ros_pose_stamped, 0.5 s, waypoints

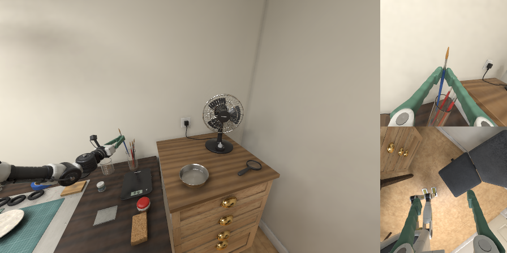R 404 -373 1173, 0 0 -100, 0 -100 0, 124. L 692 776 1014, 96 27 2, 27 -95 14, 7. Camera 222 41 1407, 83 41 -38, 44 -90 0
right_pose: {position: {x: 0.4043, y: -0.3734, z: 1.1731}, orientation: {x: 1.000, y: 0.000, z: 0.000, w: 0.000}}
right_gripper: {position: 0.1240}
left_pose: {position: {x: 0.6921, y: 0.7758, z: 1.0145}, orientation: {x: -0.684, y: -0.143, z: -0.714, w: 0.049}}
left_gripper: {position: 0.0066}

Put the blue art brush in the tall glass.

right_pose: {position: {x: 0.4044, y: -0.3735, z: 1.1731}, orientation: {x: 1.000, y: 0.000, z: 0.000, w: 0.000}}
left_pose: {position: {x: 0.6967, y: 0.7680, z: 0.9468}, orientation: {x: -0.684, y: -0.145, z: -0.713, w: 0.050}}
left_gripper: {position: 0.0000}
